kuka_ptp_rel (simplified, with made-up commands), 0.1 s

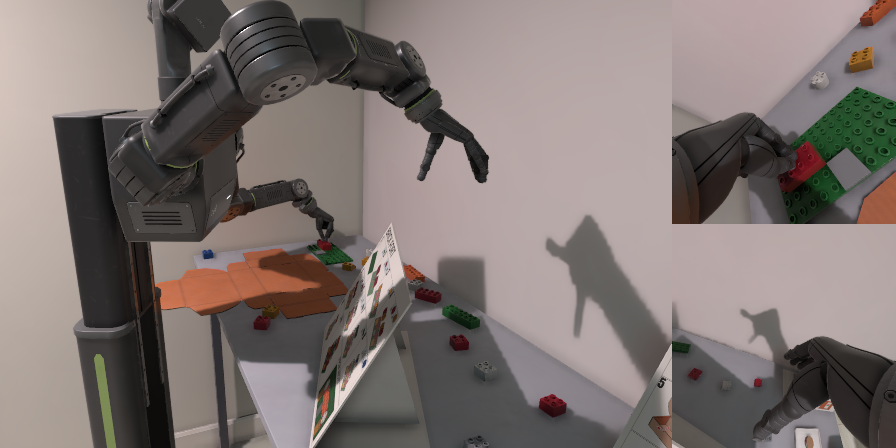R joints 129 34 -114 101 -93 67 -113, 557 -111 408, 0 0 -100, 100 0 0, 81, tips 13 -10 103, 18 89 104, 3 90 105, -11 90 102, -24 88 86. L joints -20 42 50 72 60 -58 -31, 291 689 44, 1 1 -100, -92 -38 -1, 0, tips 12 -35 104, 20 -41 105, 5 -41 105, -8 -34 54, -18 -33 48. Torso joints 759. Base. Camera 389 -998 570, -3 96 -27, 100 3 0

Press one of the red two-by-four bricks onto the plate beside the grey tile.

R: PTP_REL {A1 -0.01, A2 -0.06, A3 0.01, A4 -0.06, A5 0.02, A6 0.01, A7 -0.01}
L: PTP_REL {A1 0.35, A2 -0.01, A3 -0.30, A4 -0.64, A5 0.06, A6 0.34, A7 -0.41}
